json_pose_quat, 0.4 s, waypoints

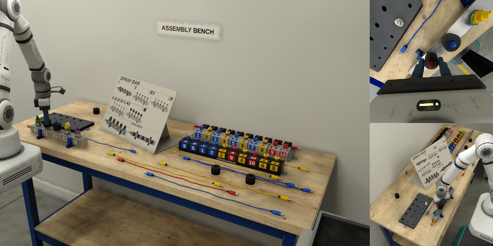R 408 136 90, 0 0 -100, -68 -73 0, 36. Base. Camera -716 -1198 741, 82 43 -38, 47 -88 1
{"arm": {"position": [0.408, 0.136, 0.090], "rotation": [0.001, -0.931, 0.365, 0.003], "gripper": 0.036}, "base": [0.000, 0.000, 0.000]}

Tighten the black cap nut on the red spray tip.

{"arm": {"position": [0.408, 0.135, 0.092], "rotation": [-0.003, -0.634, 0.773, -0.001], "gripper": 0.027}}
